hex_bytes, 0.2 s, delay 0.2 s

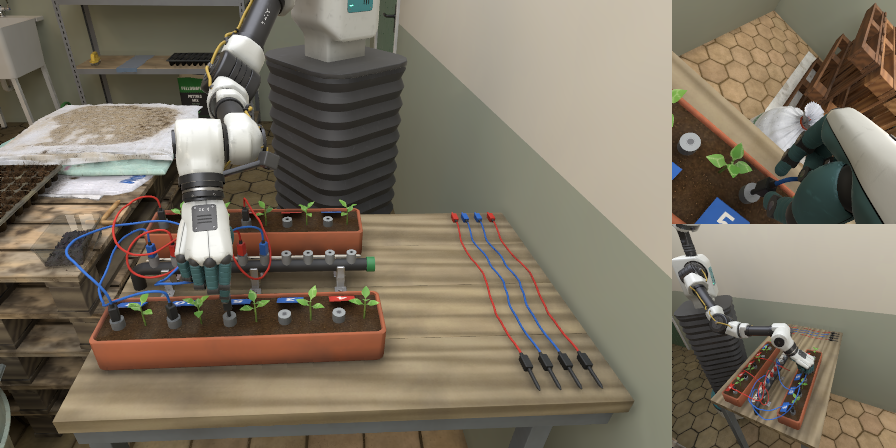R -165 454 529, 0 100 0, 20 0 -98, 7, tips 15 31 124, 16 63 126, 6 43 74, -10 40 66, -21 39 59. Base. Camera 586, 1 53 85, 100 -1 0

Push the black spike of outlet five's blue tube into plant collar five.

8017FB7F580280174DFF87FF8218008017D4800800800800800800800800800800800800800
